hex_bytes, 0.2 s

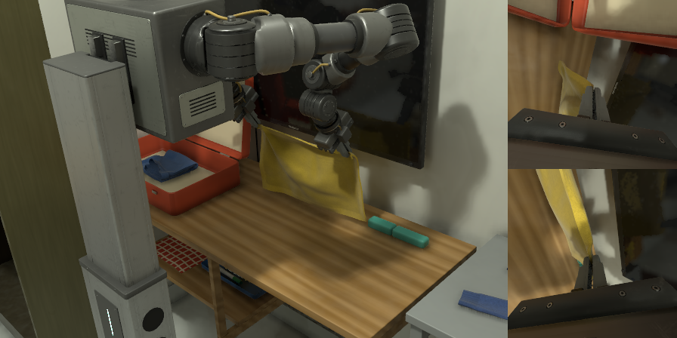R 206 711 1517, 39 83 39, 60 -56 58, 4. L -46 711 1776, 41 83 38, 59 -56 58, 3. Base. Camera 1727, -3 44 90, 100 7 0

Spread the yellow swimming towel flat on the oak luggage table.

7FF6FC7F4838811816FBD8027067E88477DE80BFFF800800800
